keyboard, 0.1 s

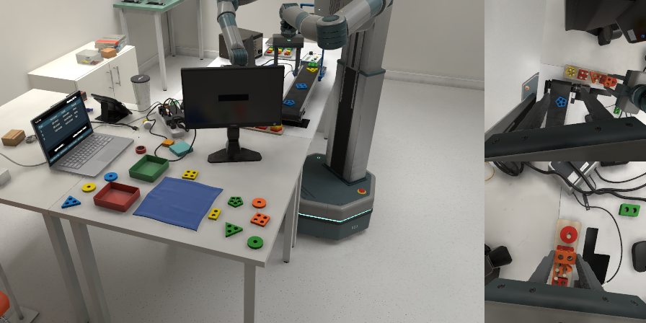R -16 897 1829, -1 100 0, 35 0 94, 52. L 195 693 1787, 0 100 0, -100 0 0, 78. Base. Camera 970, 0 54 84, 100 0 0

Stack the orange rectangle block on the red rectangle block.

R> f2 x10
